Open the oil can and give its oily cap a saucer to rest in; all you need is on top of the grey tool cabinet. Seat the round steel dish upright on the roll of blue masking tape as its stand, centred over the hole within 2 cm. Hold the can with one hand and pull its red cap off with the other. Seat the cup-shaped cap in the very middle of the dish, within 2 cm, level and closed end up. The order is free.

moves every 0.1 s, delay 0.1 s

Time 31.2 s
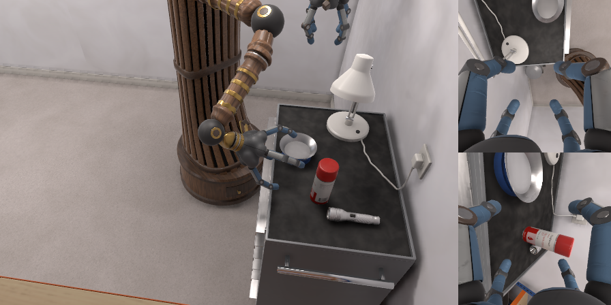C548 R544732455586551508541441431163t500409679i592500679m500592679r408500679e528646534 L579663540511599494414506450101t500561679i560500679m500440679r439500679e632599632

R501497474500499483500 L465519470496506496500e480527455
R502498474501498483500 L467520468496506496500e475519460
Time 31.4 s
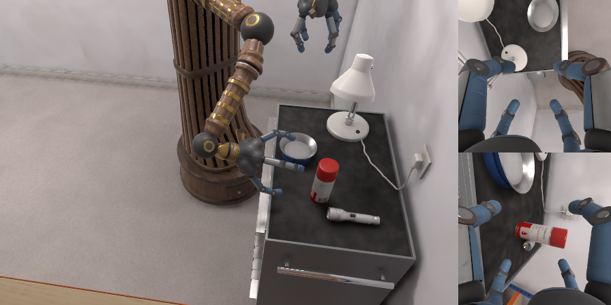C548 R544730450592539509534436431163t500409679i592500679m500592679r408500679e520649527 L571667533514599491412508454101t500561679i560500679m500440679r439500679e628602623

R504500475501498483500 L470519467496505495500e471513464
R508501477500499483500 L473517465496505495500
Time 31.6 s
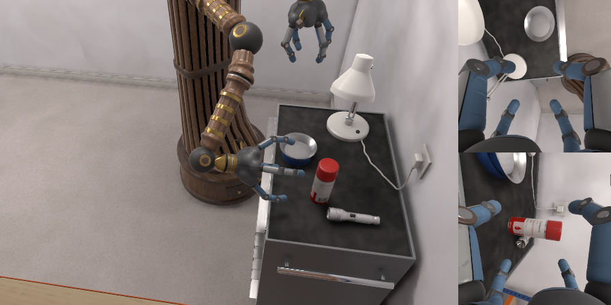C548 R545730443596526512527433431163t500409679i592500679m500592679r408500679e511653520 L564672525517598488410510457101t500561679i560500679m500440679r439500679e623606614

R514504482500500485500 L475517465497506496500
R523510493500500491500 L478518464496505496500
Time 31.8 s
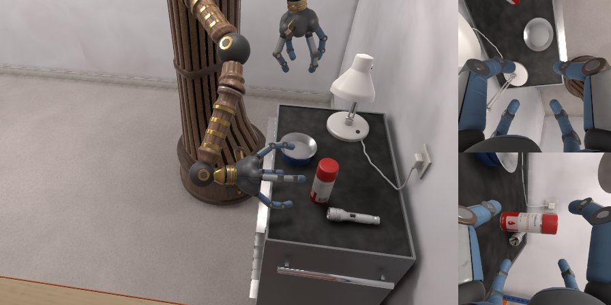C548 R547730438598514513519430431163t500409679i592500679m500592679r408500679e501660515 L558676517520597485409513461101t500561679i560500679m500440679r439500679e616608607

R528514501 L480517464496505496500
R526512505500501500500 L483515468496505496500
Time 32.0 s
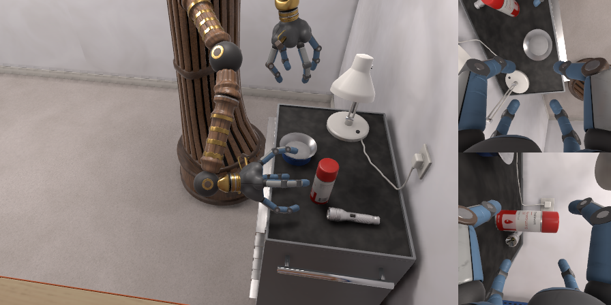C548 R552733437599508514516429431163t500409679i592500679m500592679r408500679e495667514 L553680508523596483408515464101t500561679i560500679m500440679r439500679e609610600

R517508505 L486512474497504497500
R508503504 L490508482497503498500
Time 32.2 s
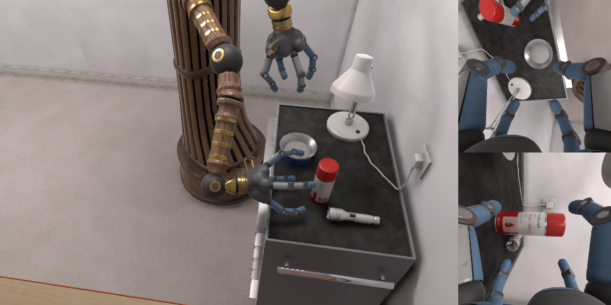C548 R557736437599508513515429431163t500409679i592500679m500592679r408500679e495669515 L549683501525595480407517467101t500561679i560500679m500440679r439500679e602613595

L494504489
L498501496
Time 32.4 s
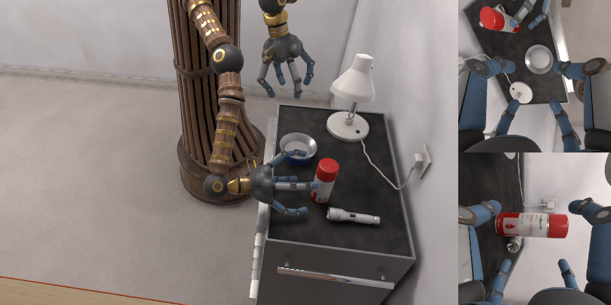C548 R558736437599509513515429431163t500409679i592500679m500592679r408500679e496670515 L547685497526594479407518468101t500561679i560500679m500440679r439500679e598614591

hold
hold
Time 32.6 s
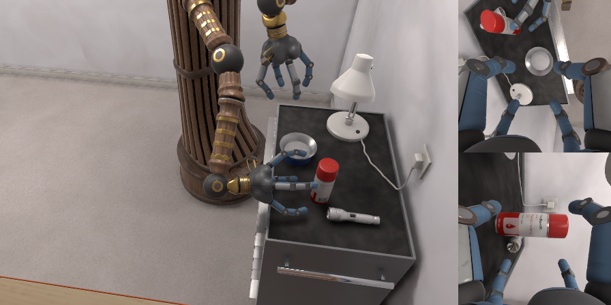C548 R558736437599509513515429431163t500409679i592500679m500592679r408500679e496670515 L547685496526594478407518468101t500561679i560500679m500440679r439500679e597615591

hold
hold
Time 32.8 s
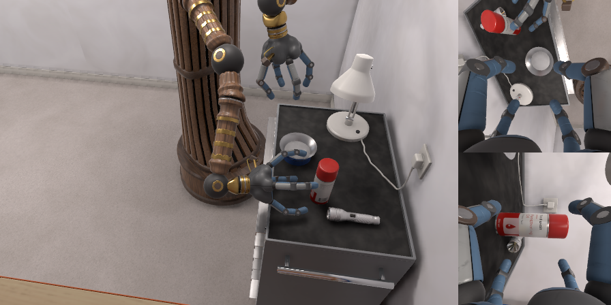C548 R558736437599509513515429431163t500409679i592500679m500592679r408500679e496670515 L547685496526594478407518468101t500561679i560500679m500440679r439500679e597615591

L500499502
R500498504 L501499503
R501497505
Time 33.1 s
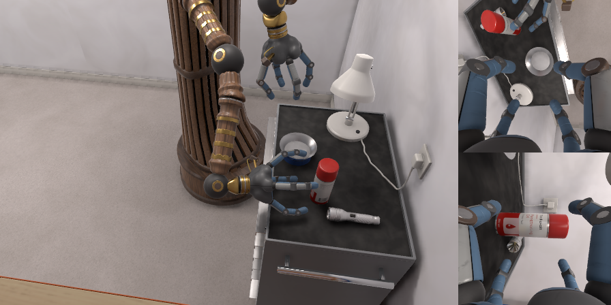C548 R558736437599509513515430431163t500409679i592500679m500592679r408500679e496670515 L547685496526594478407518468101t500561679i560500679m500440679r439500679e597615591

hold
hold
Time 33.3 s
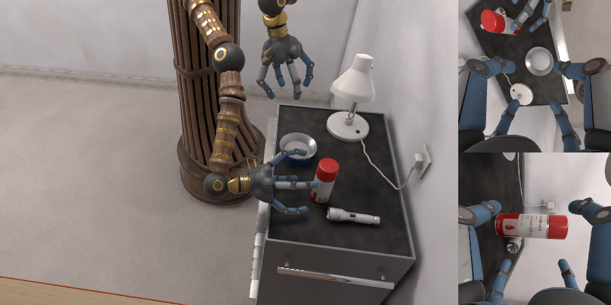C548 R558736438599509513515429431163t500409679i592500679m500592679r408500679e497669515 L547685496526594478407518468101t500561679i560500679m500440679r439500679e598615591

R500499502
hold
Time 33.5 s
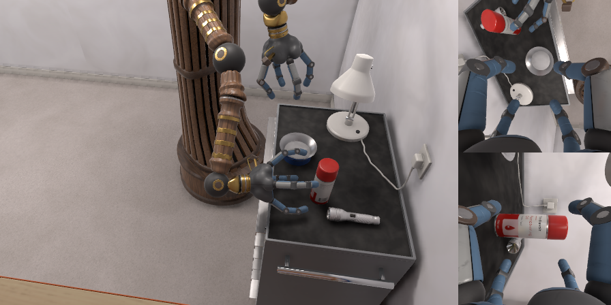C548 R559736438599509513515429431163t500409679i592500679m500592679r408500679e497669515 L548685496526594478407518468101t500561679i560500679m500440679r439500679e598615591

R503500503t500508500i496500500m500497500r504500500
R513502504t500514500i490500500m500491500r510500500 L501499502
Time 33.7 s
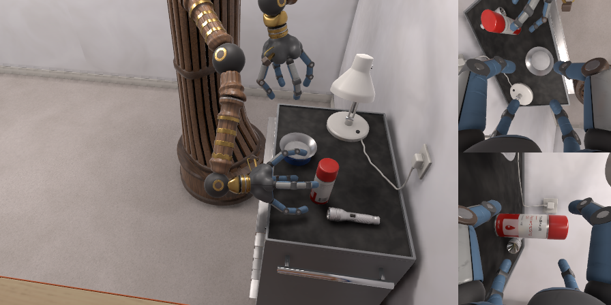C548 R559736438599509513515430431163t500409679i592500679m500592679r408500679e497669515 L547685496526594478407518468101t500561679i560500679m500440679r439500679e598615591

R522504504t500513500i488500500m500489500r512500500
R529505505t500507500i488500500m500489500r512500500
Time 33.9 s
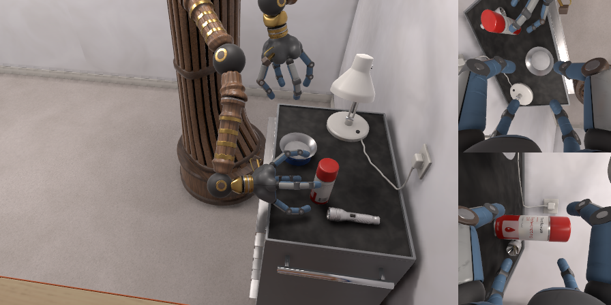C548 R562737438599509513515430431148t500419679i586500679m500586679r415500679e498670516 L548685496526594478407518468101t500561679i560500679m500440679r439500679e598615591

R529506505i495500500m500496500r505500500
R522505505t500501500i496500500m500496500r504500500
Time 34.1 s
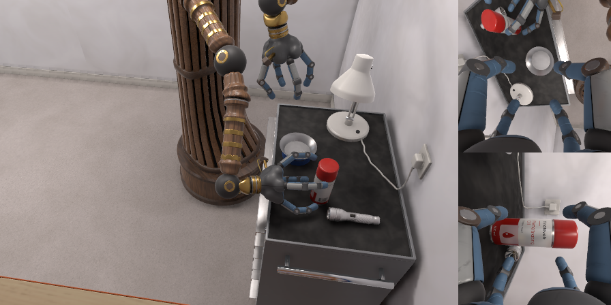C548 R569739439599509513515430431138t500423679i579500679m500580679r421500679e498672517 L548685496526594478407518468101t500561679i560500679m500440679r439500679e598615591

R513502504t500493500i497500500r503500500
R506499503t500498500i490500500m500491500r510500500
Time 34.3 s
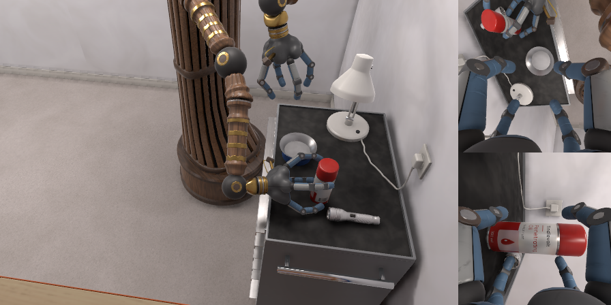C548 R573740440599509513515429431136t500423679i577500679m500579679r423500679e499674518 L548685496526594478407518468101t500561679i560500679m500440679r439500679e598615591

Rt500501500i499500500m500497500r501500500
Ri498500500m500498500r502500500
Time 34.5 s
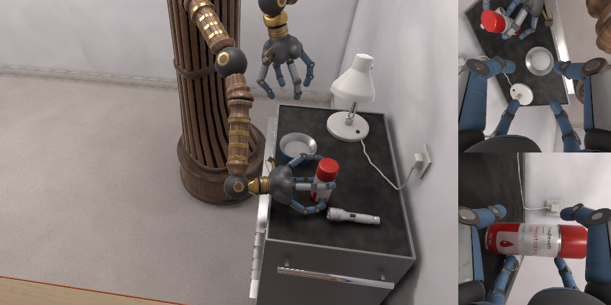C548 R574740440599509513515429431136t500419679i573500679m500575679r427500679e499674518 L548685496526594478407518468101t500561679i560500679m500440679r439500679e598615591

Rt500504500i504500500m500502500r496500500
Rt500503500i495500500m500496500r505500500
Rt500508500i489500500m500490500r511500500
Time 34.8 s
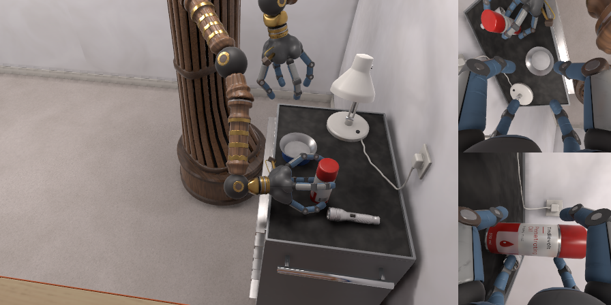C548 R574740440599509513515430431132t500423679i574500679m500575679r426500679e499674518 L548685496526594478407518468101t500561679i560500679m500440679r439500679e598615591

Rt500512500i488500500m500488500r512500500
Rt500512500i488500500m500488500r512500500
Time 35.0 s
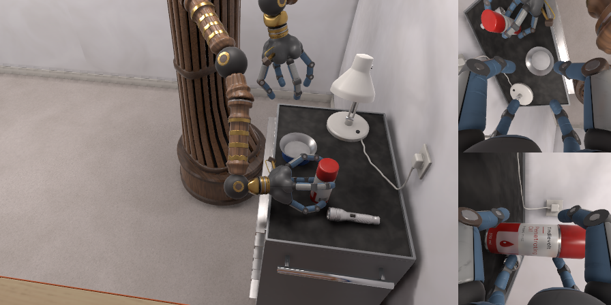C548 R574740440599509513515430431121t500428679i567500679m500569679r433500679e499674518 L548685496526594478407518468101t500561679i560500679m500440679r439500679e598615591

Rt500512500i488500500m500488500r512500500
Rt500512500i488500500m500488500r512500500
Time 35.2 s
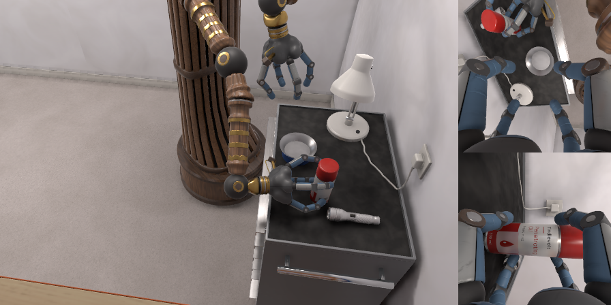C548 R574740440599509513515430431106t500436679i561500679m500562679r439500679e499674518 L548685496526594478407518468101t500561679i560500679m500440679r439500679e598615591

Rt500512500i488500500m500487500r507500500
Ri500500499m500501500r498499500
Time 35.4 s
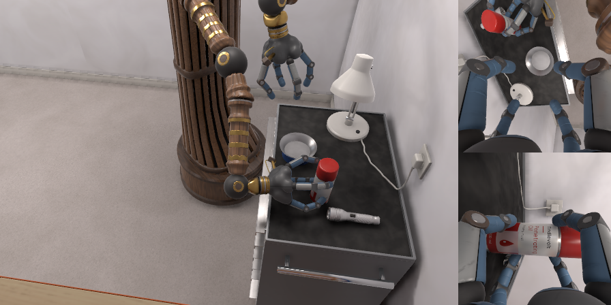C548 R574740440599509513515429431094t500443679i557499680m499557680r444501679e499674518 L548685496526594478407518468101t500561679i560500679m500440679r439500679e598615591

Rt500506498i489501497m501490497r511499497
Rt500512496i478501493m502477493r524498493
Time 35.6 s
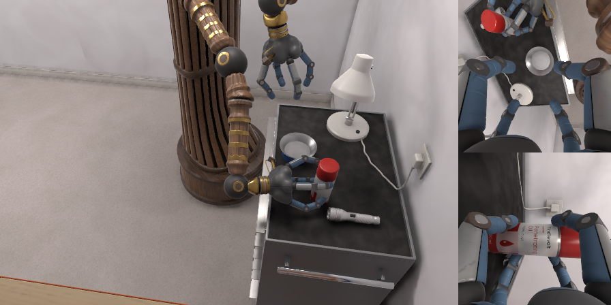C548 R574740440599509513515430431093t500445680i556499679m498558680r443501680e499674518 L548685496526594478407518468101t500561679i560500679m500440679r439500679e598615591

Rt500519493i469502489m502465488r535498488
Rm504469489r532497489
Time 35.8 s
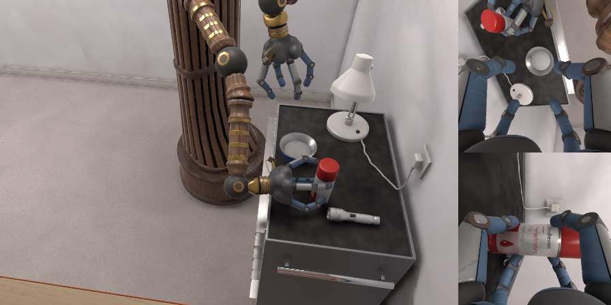C548 R574740439599509513515430431088t500446679i553497678m497553679r447503678e499674518 L548685496526594478407518468101t500561679i560500679m500440679r439500679e598615591

R499495503t500519494i473507491m507473491r527493491 L499499501
R499486503499500499500i474509491m509476491r524490492 L498500498500501499500
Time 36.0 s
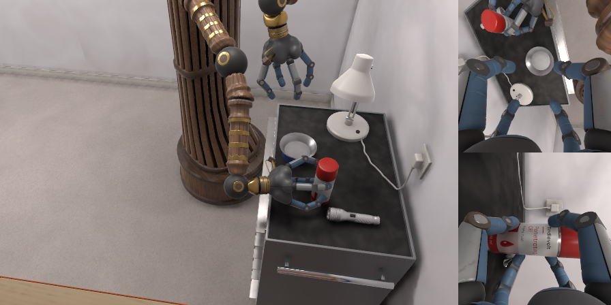C548 R574740440599509513515430431083t500447678i551495677m495550678r452506677e499674518 L548685496526594478407518468101t500561679i560500679m500440679r439500679e598615591

R496480504497500497500i474511491r524488491 L497501495
R490484507492500494500i475513491m511477491r523487491 L495502492499501499500
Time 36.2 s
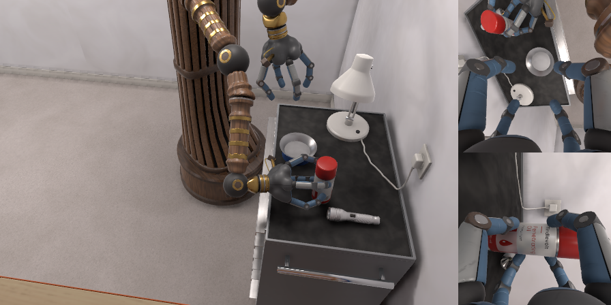C548 R574737440599508512514429431081t500448678i550494677m494549678r452506677e501672518 L547686495526594478407519469101t500561679i560500679m500440679r439500679e597615591

R483493511488500491500i475514491m512477491r523486491e495511501 L493504486498502498500
R480497511486500489500 L490508475498503497500
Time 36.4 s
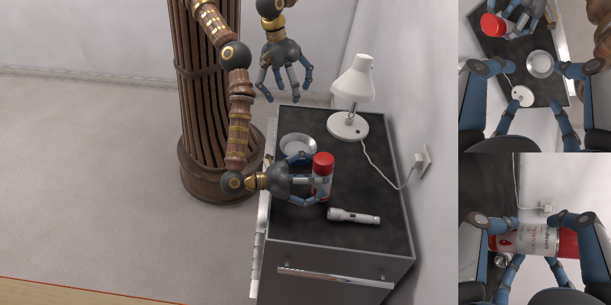C548 R571734441599504512510423437081t500448678i550494677m494549677r452506677e503669518 L546687492527594477407519470101t500561679i560500679m500440679r439500679e595615589

R480499511485500489500i475516491m514477491r524484491 L491512465497504497500
R482499509487500490500 L496516458496505496500
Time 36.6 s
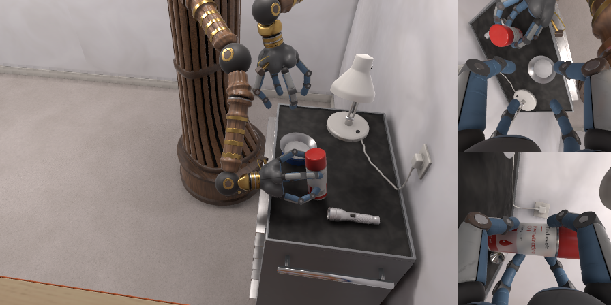C548 R566734443599497511503416446081t500448678i550494677m494549677r452506677e502671519 L544689485528593475406521472101t500561679i560500679m500440679r439500679e590617586

R486499508490499492500i475518491m515477491r523482491 L505516456496506495500
R491498507492499494500 L515516458496506495500
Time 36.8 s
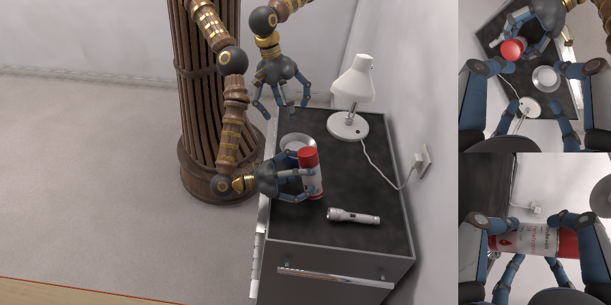C548 R562734444599491512497412453081t500448678i550494677m494549677r452506677e500674519 L544693475530591473406524475101t500561679i560500679m500440679r439500679e583621582

R494498506495500496500i475519491m517477491r523480491 L522515463496505495500
R498497505498500498500 L523516472496504496500
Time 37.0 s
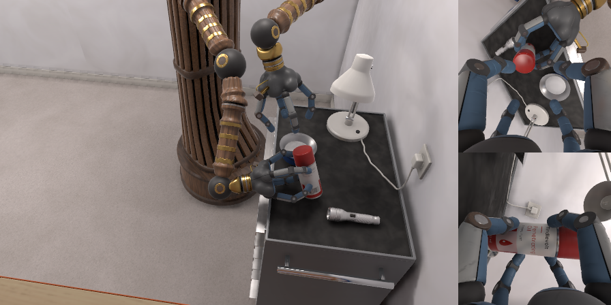C548 R560734445598488513494409458081t500448678i550494677m494549677r452505677e499676518 L548696465532590470406527479101t500561679i560500679m500440679r439500679e577625580

Ri475521490m518477491r523479491 L518515480497503498500
L512515489498502499500
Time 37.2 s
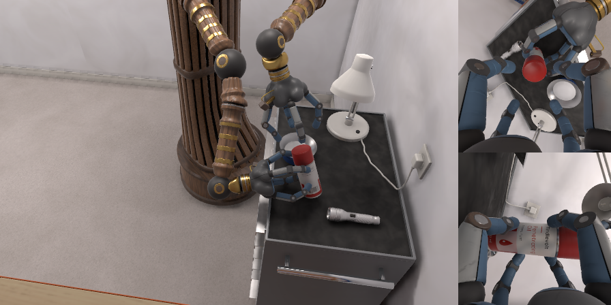C548 R560734446598487513493409459081t500448678i550494677m494549678r452505677e499676518 L553700459534588468406529480101t500561679i560500679m500440679r439500679e573628578

Rm520477491 L506512495
hold
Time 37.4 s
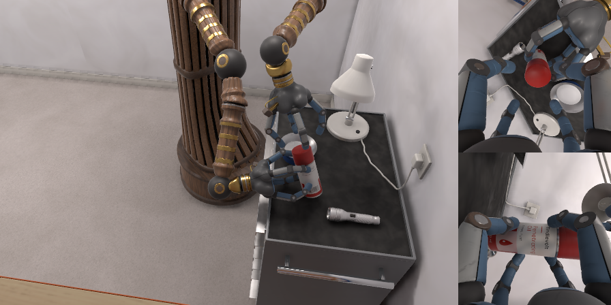C548 R560734446598487513493409459081t500448678i550494677m494549678r452505677e498676518 L555703457534588467406529481101t500561679i560500679m500440679r439500679e571631577

hold
Rm521477490r522479491 L500498503
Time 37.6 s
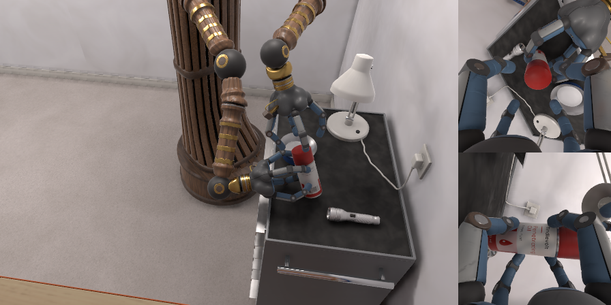C548 R560734446598487513493409459081t500448678i550494677m494549678r452505677e498676518 L555705456534588466406529481101t500561679i560500679m500440679r439500679e571633577

hold
hold
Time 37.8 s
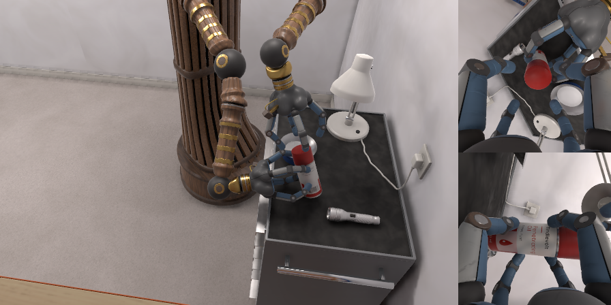C548 R560734446598487513493409459081t500448678i550494677m494549678r452505677e498676518 L555704456534588466406529481101t500561679i560500679m500440679r439500679e571632577

L502506500
L504514497
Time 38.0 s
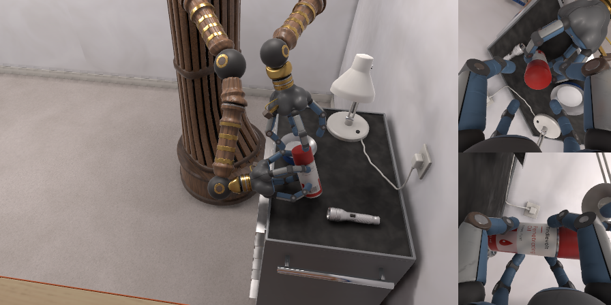C548 R560734446598487513493409459081t500448678i550494677m494549678r452505677e498676518 L555705456534588466406529481101t500561679i560500679m500440679r439500679e571632577

L505520496
L505521495
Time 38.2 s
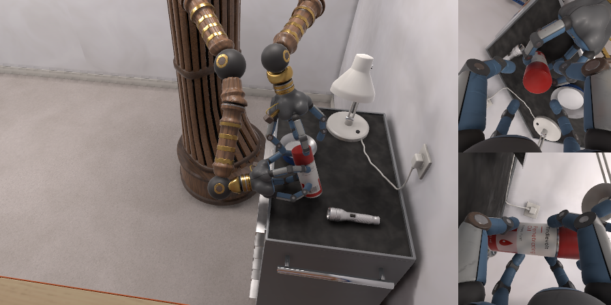C548 R560734446598487513493409459081t500448678i550494677m494549678r452505677e498676518 L556709455534588466406529481101t500561679i560500679m500440679r439500679e570635577

L504518497
L503512499
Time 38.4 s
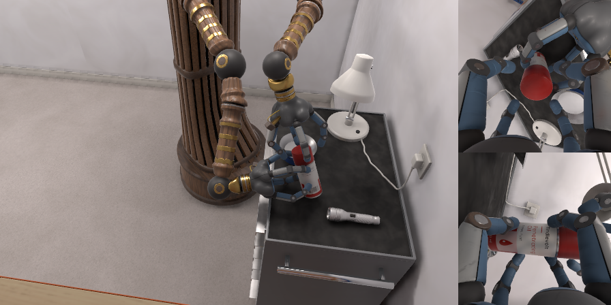C548 R560734446598487513493409459081t500448678i550494677m494549678r452505677e498676518 L557714453534588466406529481101t500561679i560500679m500440679r439500679e568638576

L502505501
hold
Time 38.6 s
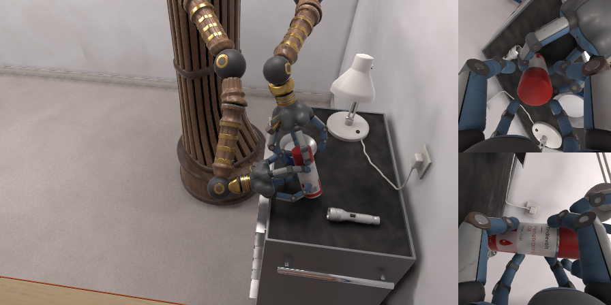C548 R560734446598487513493409459081t500448678i550494677m494549678r452505677e498676518 L557717452534588466406529481101t500561679i560500679m500440679r439500679e567640576

hold
hold
Rt499524491i465523485m522468486r531477486 Lt500494500i494500500m500506500r506500500
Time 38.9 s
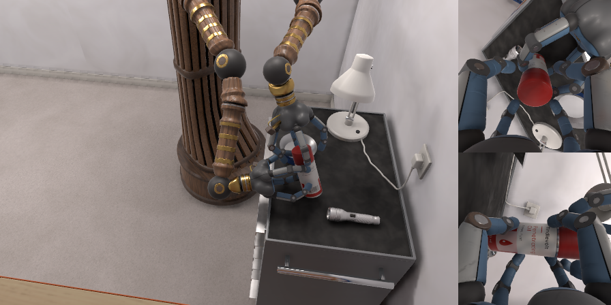C548 R560734446598487513493409459081t500448678i550494677m494549678r452505677e498676518 L557716452534588466406529481101t500561679i560500679m500440679r439500679e567641576

Rt499525490i463523483m523466484r533477484 Lt500489500i489500500m500511500r511500500
Rt499525490i463524482r533476484 Lt500488500i488500500m500512500r512500500
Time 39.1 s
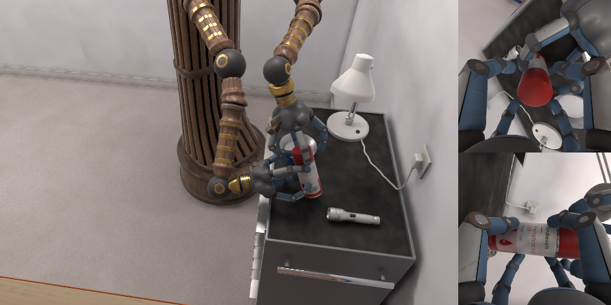C548 R560734446598487513493409459081t500448678i550494677m494549678r452505677e498676518 L557716452534588466406529481096t500557679i558500679m500442679r442500679e567641576

Rt499525490i464525483m524466483r533475483 Lt500488500i488500500m500512500r512500500
Lt500488500i488500500m500512500r512500500
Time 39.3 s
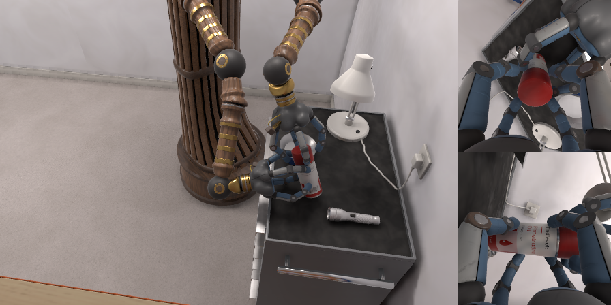C548 R560734446598487513493409459080t500449678i550495677m494549678r452505677e498676518 L557716452534588466406529481080t500549679i550500679m500450679r450500679e567641576

Lt500488500i488500500m500512500r512500500
Rt499525490i464525483m526466483 Lt500489500i488500500m500512500r512500500
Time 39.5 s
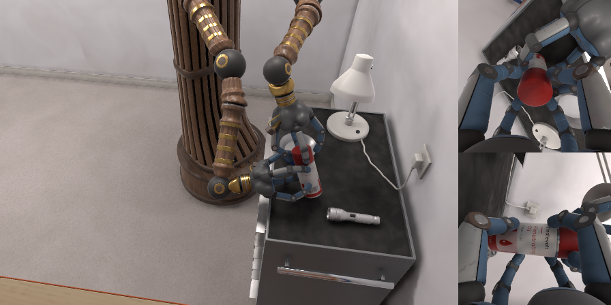C548 R560734446598487513493409459080t500449678i550495677m494549677r452505677e498676518 L557716452534588466406529481065t500542679i543500679m500457679r457500679e567641576

Lt500494497i491500496m500509496r509500496
Lt500484491i477500488m500523488r523500488
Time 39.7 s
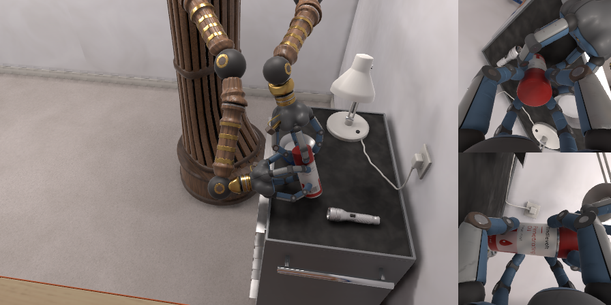C548 R560734446598487513493409459080t500449678i550495677m494549678r452505677e498676518 L557716452534588466406529481061t500540681i540500680m500459680r459500680e567641576

Lt500474485i464500479m500537478r537501478
L500496504t500473486i464500480
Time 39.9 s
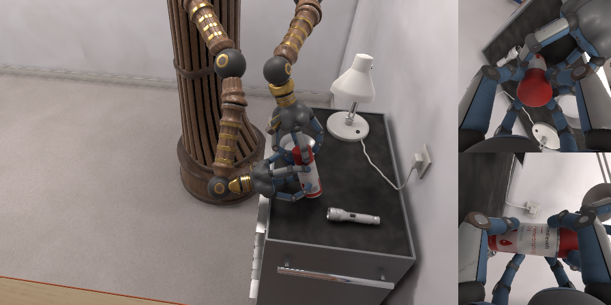C548 R560734446598487513493409459080t500449677i550495677m494549678r452505677e498676518 L557717452534588466406529481059t500539678i539500678m500461678r460500678e567641576

L499492505t500474487i465500481
L498489506m500535481
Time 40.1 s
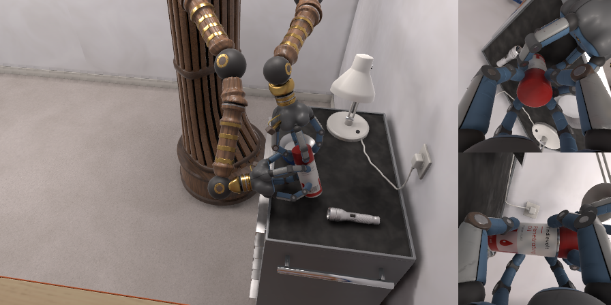C548 R560733446598487513493409459080t500449677i550495677m495549678r452506677e499676518 L557716452534588466406529481058t500539678i539500678m500461678r461500678e567640576

L497486507
L496485508
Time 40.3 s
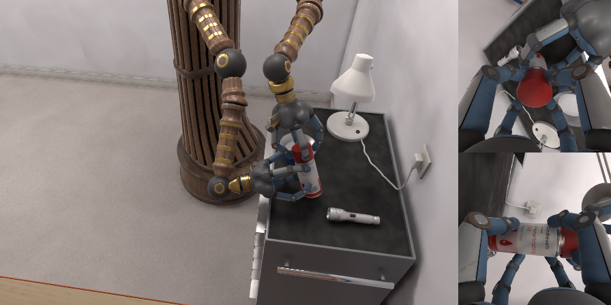C548 R560734446598487513493409459080t500449677i550495677m495549678r452506677e499676518 L557714453534588466406529481058t500539678i539500678m500461678r461500678e568639576

L495484509
L496483508
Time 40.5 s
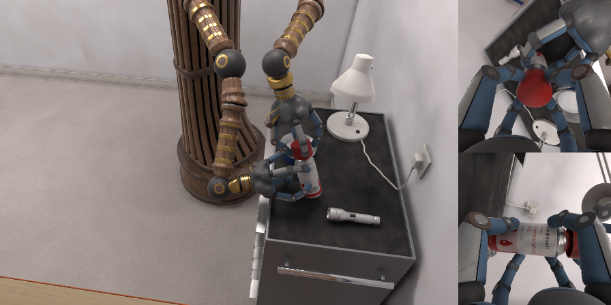C548 R560734446598487513493409459080t500449677i550495677m495549678r452506677e498676518 L556711454534588466406529481058t500539678i539500678m500461678r461500678e569637576

L497485507
L498491506
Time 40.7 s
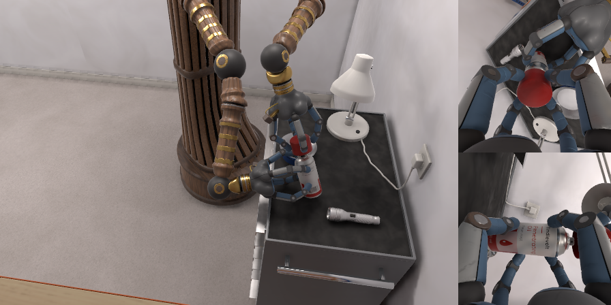C548 R560734446598487513493409459080t500449677i550495677m495549678r452506677e498676518 L555707455534587466406529481058t500539678i539500678m500461678r461500678e571635577

L499496504
hold
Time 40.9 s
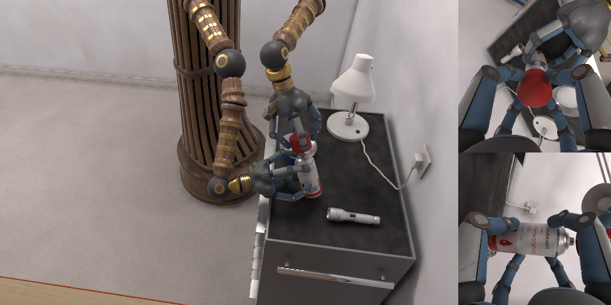C548 R560734446598487513493409459080t500449677i550495677m495549678r452506677e498676518 L555706456534588466406529481058t500539678i539500678m500461678r461500678e571633577

hold
R501498502 L502504510503500502500
R502498502501500501500 L505510519505500504500
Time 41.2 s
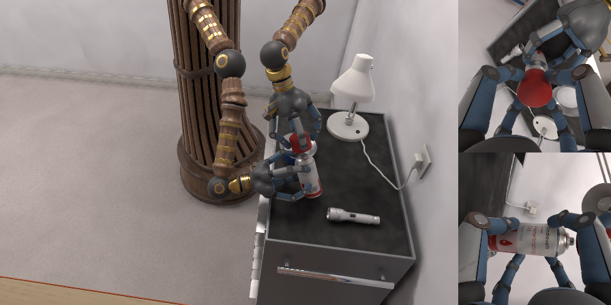C548 R560734446598487513493409459080t500449677i550495677m495549678r452506677e498676518 L555706456534588466406529481058t500539678i539500678m500461678r461500678e571633577

R503497501502500501500 L509517527507500506500
R504497501502500501500 L511522533510500507500
